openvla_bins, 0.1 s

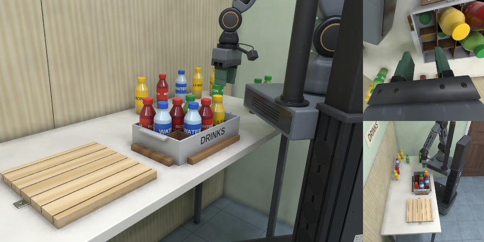R 141 -131 1008, -4 94 33, -65 22 -73, 43. Base. Camera 388, 4 -94 -33

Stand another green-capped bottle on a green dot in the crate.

137 123 145 128 128 128 128 128 128 128
